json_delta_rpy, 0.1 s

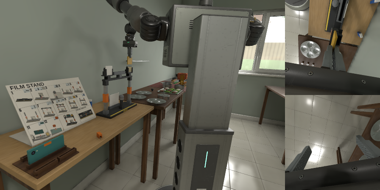R 544 -250 369, 0 0 -100, 0 100 0, 110. L 539 378 420, -1 0 -100, 49 87 0, 4. Camera -786 327 417, 97 -5 -23, -4 -100 4

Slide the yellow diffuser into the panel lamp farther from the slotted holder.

{"right": {"position": {"x": -0.1, "y": -0.1, "z": 0.0}}, "left": {"position": {"x": 1.0, "y": -1.1, "z": -4.1}, "rotation": {"roll": -0.2, "pitch": -0.4, "yaw": 0.3}, "grip": 0.00}}
